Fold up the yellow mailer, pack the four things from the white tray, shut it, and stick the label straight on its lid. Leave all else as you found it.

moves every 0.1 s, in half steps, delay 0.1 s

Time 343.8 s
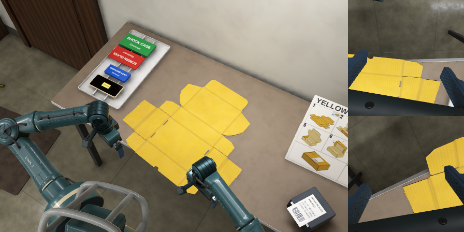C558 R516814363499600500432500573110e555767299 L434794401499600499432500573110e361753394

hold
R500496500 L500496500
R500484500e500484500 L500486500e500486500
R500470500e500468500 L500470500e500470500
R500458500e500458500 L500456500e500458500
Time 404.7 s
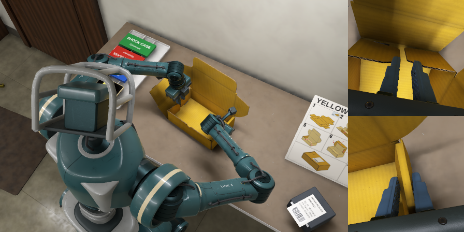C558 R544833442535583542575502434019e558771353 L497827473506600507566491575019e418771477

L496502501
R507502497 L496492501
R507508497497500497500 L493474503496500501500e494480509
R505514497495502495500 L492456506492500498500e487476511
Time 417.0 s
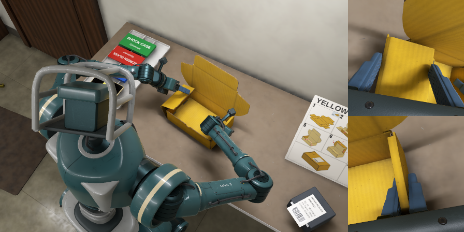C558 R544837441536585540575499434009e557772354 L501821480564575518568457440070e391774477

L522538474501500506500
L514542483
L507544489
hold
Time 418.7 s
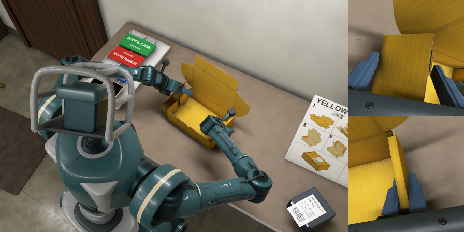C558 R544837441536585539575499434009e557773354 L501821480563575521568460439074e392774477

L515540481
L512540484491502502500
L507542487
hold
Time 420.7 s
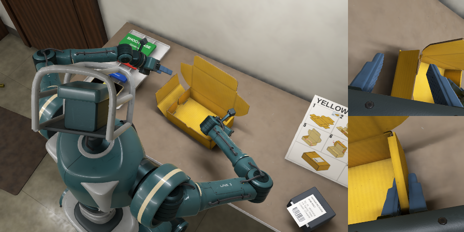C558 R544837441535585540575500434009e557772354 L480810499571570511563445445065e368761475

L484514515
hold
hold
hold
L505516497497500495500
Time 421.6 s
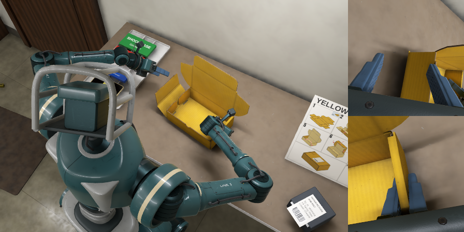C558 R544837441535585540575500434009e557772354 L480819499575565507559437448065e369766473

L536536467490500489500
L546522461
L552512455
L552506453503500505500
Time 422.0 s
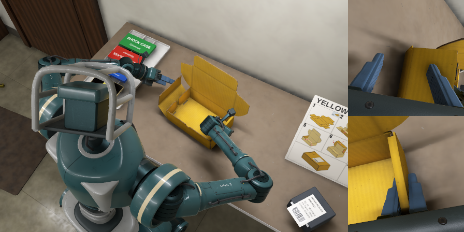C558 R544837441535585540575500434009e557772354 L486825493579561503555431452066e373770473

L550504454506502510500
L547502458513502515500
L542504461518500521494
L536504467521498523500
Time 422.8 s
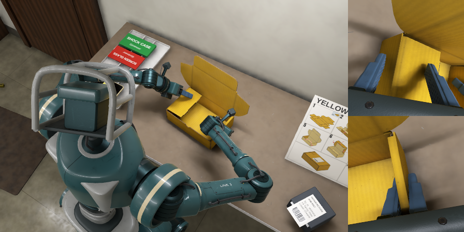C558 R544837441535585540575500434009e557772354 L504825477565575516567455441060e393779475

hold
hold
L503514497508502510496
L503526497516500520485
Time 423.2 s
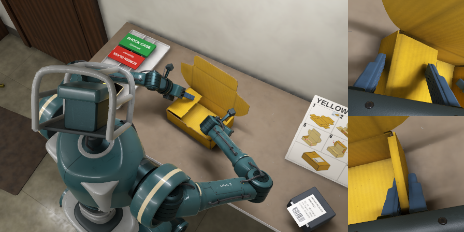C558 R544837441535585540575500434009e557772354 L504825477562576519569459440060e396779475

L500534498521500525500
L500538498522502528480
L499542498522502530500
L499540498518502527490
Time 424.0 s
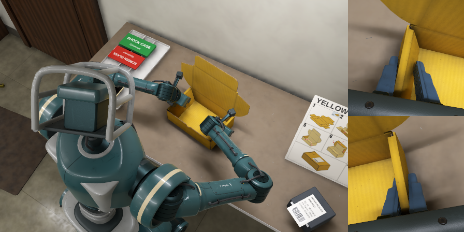C558 R544837441536585540575499434009e557773354 L502833479537583543575501434024e410780474

L496506499496502501490
L496504501498502501490
L493502503
hold
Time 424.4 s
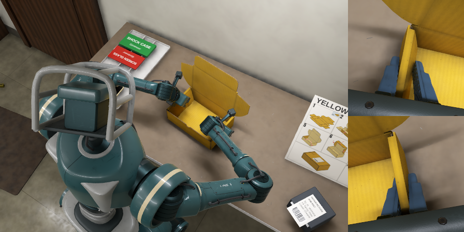C558 R544837441536585540575499434009e557773354 L502833479537583541575499434021e409780475

L495500503
L498502501499500504504
hold
hold
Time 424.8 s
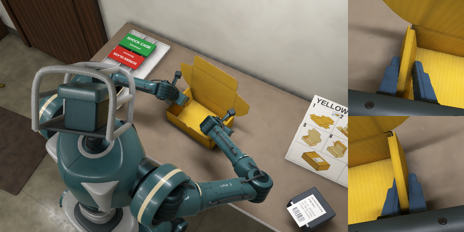C558 R544837441535585540575500434009e557773354 L501833479537583541575499434020e408779475

L498508501503500505500
L496514501504502507500
L496522501506500510500
L494530501506500510500
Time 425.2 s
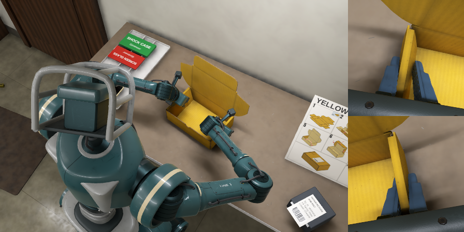C558 R544837441535585540575500434009e557772354 L501833479537583542575500434021e408779475

L492538500506500510500
L490542500504498511490
L490544500502498511500
hold
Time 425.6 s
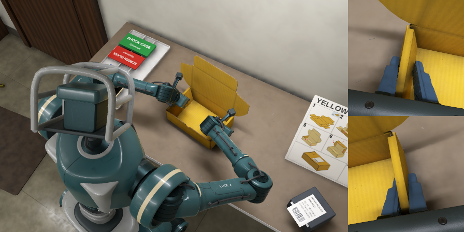C558 R544837441535585540575500434009e557772354 L501833479536582545574503433021e410780474

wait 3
L492536498498498510500
L495530497496498507506
L499522496495498505500
L501514496493500503510
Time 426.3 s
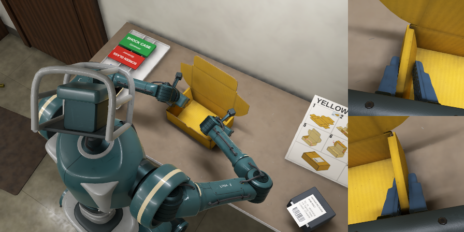C558 R544837441535585540575500434009e557773354 L501834479536582544575502434022e409780474

L505508495494500501500
L508492500
L504494501498500500500
L501496502500500500497
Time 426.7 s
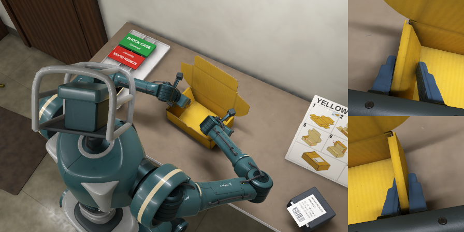C558 R544837441535585540575500434009e557773354 L502834478536584541575500434032e410780474

L500500502500500500500
L502500500
L502504499
L505506497
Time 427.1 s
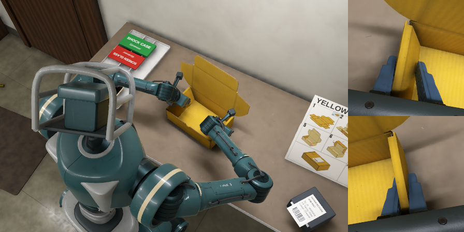C558 R544837441535585540575500434009e557773354 L502834479536584541575500434030e410780474

L505508495
L505508495500500500494
L503504497
L501502496498500500490
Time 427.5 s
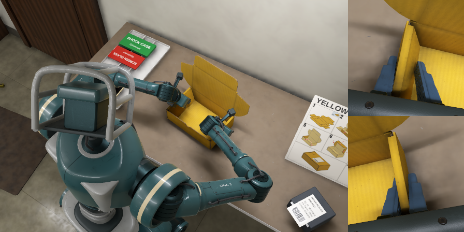C558 R544837441536585540575499434009e557773354 L502835479536583542575500434027e410780474

L500498498
L500496498500500500490
L498494500500502500490
L498494501500502500490
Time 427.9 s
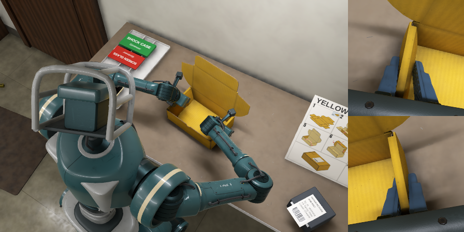C558 R544837441535585540575500434009e557773354 L502834479536583541575500434021e409780474

L498494501500500502490
L498494501500500502490
L498496501
L498500501501500502506
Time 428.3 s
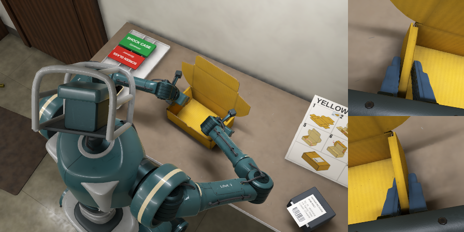C558 R544837441535585541575501434009e557773354 L501833479537584541575499434017e408779475

L500500500
hold
L500506500501500502500
L498514500503500503500
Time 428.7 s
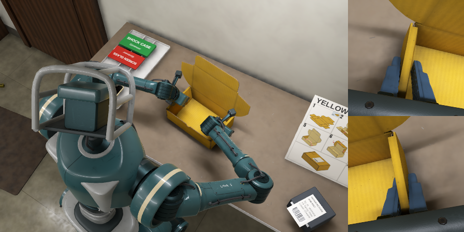C558 R544837441535585541575501434009e557773354 L501833479536584541575500434018e409779475

L496522499505500505500
L496524499506500508500
L494528499506500510500
L495534497504500509490
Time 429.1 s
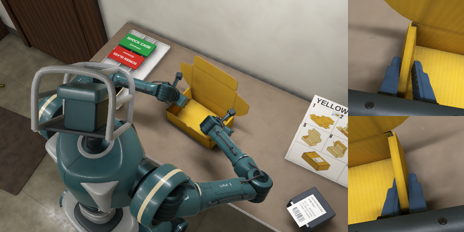C558 R544837442535585540575500434009e557772354 L501834479535583544575504433019e409780475

L495534497
hold
L495532497500498508491
L495532497500498508491
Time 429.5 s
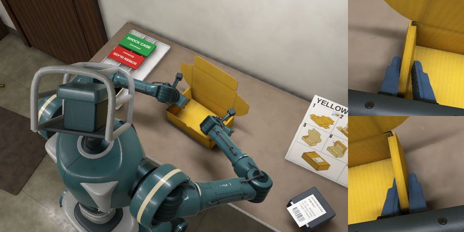C558 R544837442535585540575500434009e557773354 L501835480535582544574504433018e410780474

L495532497500498508491
hold
hold
hold
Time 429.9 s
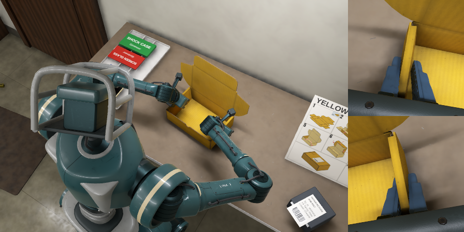C558 R544837441535585540575500434009e557773354 L501835480535582544574504433017e409780474

L495528495
L495522495499498506500
L497516495
L497510495497498503500
L497506493
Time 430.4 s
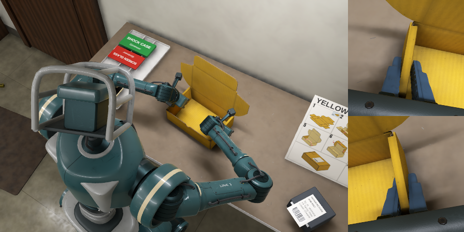C558 R544837441535585540575500434009e557773354 L501835480536582543575502433015e409780475

L497502493
L499500496499500506500
hold
L501502496
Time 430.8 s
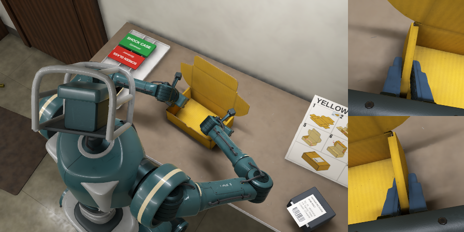C558 R544837441535585540576500435009e557772354 L500834479536583543575502434013e409780475

L501500496499500504490
hold
hold
L501504496499500504494
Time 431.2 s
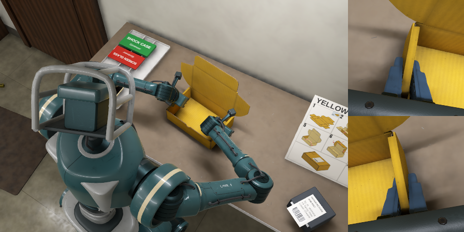C558 R544837441535585541576501435009e557772354 L500834480535583543575502434010e409779475

L501504494499500504495
L501504494499500504495
L501502494499500504495
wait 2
L501504494499500504510
L501504494499500504506
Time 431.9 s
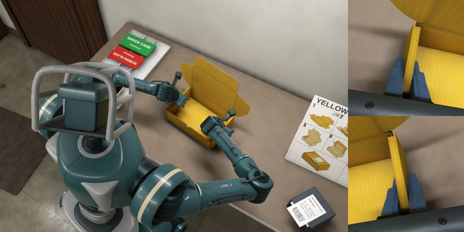C558 R544837441535585541576500435009e557772354 L500834480535583543575503434009e409779475

hold
hold
L500504498
L500508500501500502500
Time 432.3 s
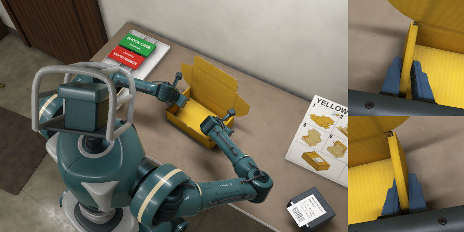C558 R544837441535585540576500435009e557772354 L500834479534584543575504434016e409780475

L498514500
L498518501501500502500
L495522503501500502500
L495524505503500505500
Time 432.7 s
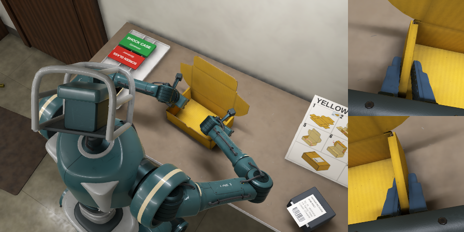C558 R544837441535585540576500435009e557772354 L500836479534583544575505434017e409780474

L495522505503500505491
L495522505501498504491
L495520505501498504491
L495520503501500504492
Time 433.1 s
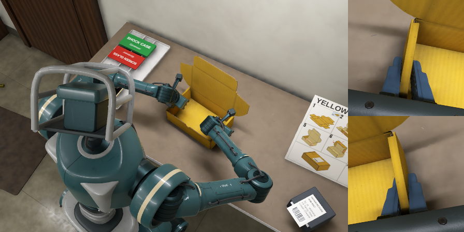C558 R544837441535585540576500435009e557772354 L500836479534583544575505434014e410780474

L495520503503500505493
L495520503503500505494
L498520501503500505494
L498520501503500505495
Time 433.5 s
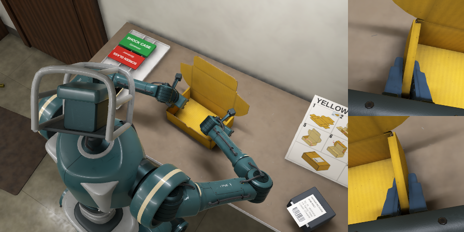C558 R544837441535585540576500435009e557772354 L500836480534583543575504434010e409780474

L498520501504498507495
L498520501504500507495
L498520500503500505495
hold
hold
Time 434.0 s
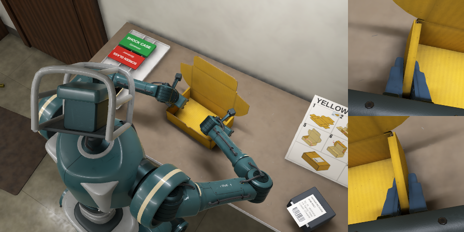C558 R544837441535585540576500435009e557772354 L500836480534583543575504434010e409780474

R504516499497502493500 L498528501
R505524497494502488510 L498534501505500505510
R507526496494502488504 L498534501505500505503
L497528503
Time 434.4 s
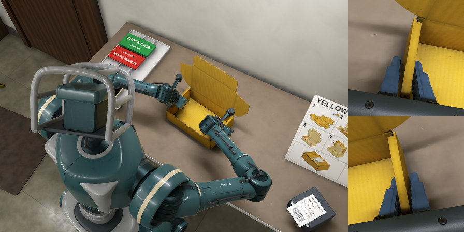C558 R544837441538585538576496435017e557772355 L500837479533584543574505433020e409780474

hold
R504524499 L497526503506498499500
R504524499502502492500 L499526504506498499500
R504524499500502492508 L499526504508498500509
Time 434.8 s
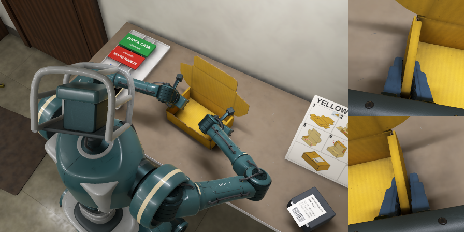C558 R544838441538585537576494435014e556772356 L499838479531585543574506433013e410780474

R504524501497502487500 L499526504512498503500
R504524501495502485500 L501526502515498506500
R501528502499502487500 L501528502514498503500
L504530501
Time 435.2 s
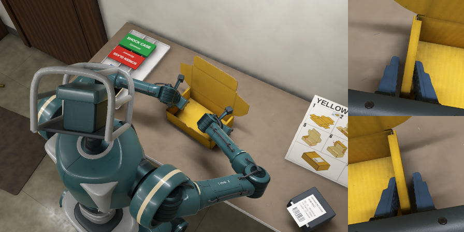C558 R545838440542585533576487436022e556772359 L499838480528585546573512433022e412780474

R499524504504504493500 L504526501
R499518504 L504520499
R499512504 L504514501
R501506504 L504508501
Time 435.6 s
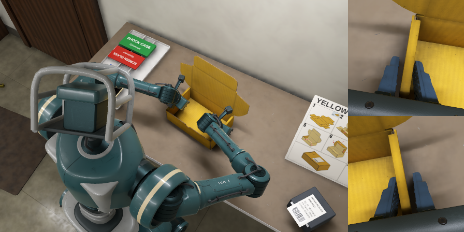C558 R545838440542585532576487436022e556772359 L499838480527585545573513433022e412780474

hold
L502510500507496497500
hold
R499510504
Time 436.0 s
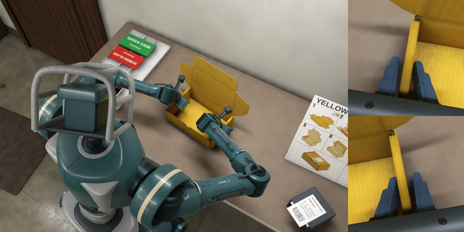C558 R545837441543584533575487436022e556772359 L499837480528584547573513433022e412780474

R499508504505502497504 L502510500505498497504
R499500504508502502500 L504502499500498492500
R497488503513502507512 L504488499493496486510
R497462503514502511500 L502462499492496484500
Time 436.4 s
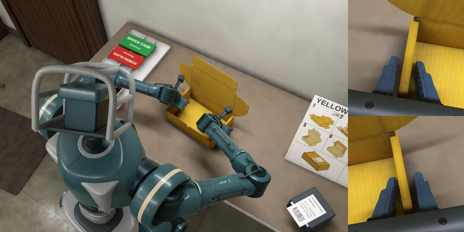C558 R545837441541584535575490435030e556772358 L500837479530584545574510433030e412780474

R498436500514504511508 L500436500491496486508
R502424490511514513500 L492426500488488489500
R507428479508528516508 L477430503485476492508
R511444462508548527500 L460444505477460493500
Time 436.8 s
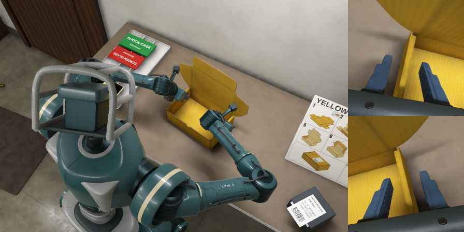C558 R545822439536585539568505427050e560767352 L498822479534585540580496441050e406775477

R512460447509566533507e512490468 L447460508469446491507
R515474438509576539500e510496459 L437472508462436489500
R517476436511580542507e507500452 L435476507460430488507
R516478434513582542500e507500444 L433478505459430490500
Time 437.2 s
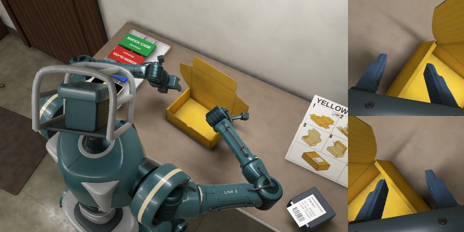C558 R548814427530591528518523405064e562766343 L485814481525592530596479485064e398774477

R513480435513584542508 L436478503459430490507
R513478437513584542500 L435478505460430488500
R513478437510582544508 L435476507460430488508e439484496
R512478439511578542500 L434478509463432491500
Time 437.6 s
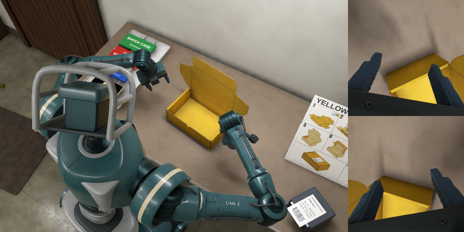C558 R550810415518596523460528413076e563766333 L473810482522596516590474534075e390774477

R511478445509574539500 L433482513465438492503
R511478453502566535500 L426490526472450496500
R507478461497554532500 L419498539482460500500
R505480468493544529500 L414506552491472504500
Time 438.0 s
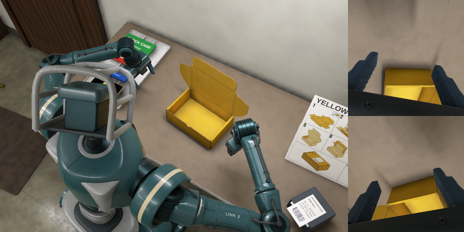C558 R552805404503598521417514447080e562763320 L458807486522597503566483573082e375770475

R504482472492536527500 L410510559497480505506
R504480476490532524500 L407512562498484508500
R504480476488532524500 L407514564498484508500
R502480476488532526500 L407514564499482506500
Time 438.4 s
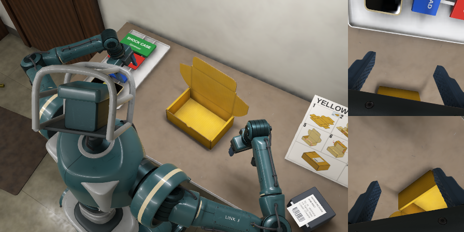C558 R553800398489598516404494471080e562761316 L439809498518598503554488583088e361762470

R501480478490532526500 L405514562498482508505
R503478478490532524500 L405512562496484507500
R503480478490534524500 L407512562496484507500
R503480478490534524500 L407512562498482508500
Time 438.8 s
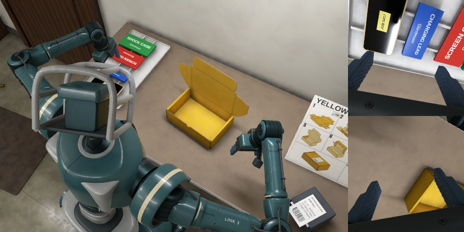C558 R554796393474596513403475496080e562759314 L419812512513599502544493589093e352755466

R501480478488532526500 L408514561498482508506
R503478478488532526500 L406514560498482508500
R503478478490532524500 L405514562499484506500
R503478478490532524500 L407512562499484506500
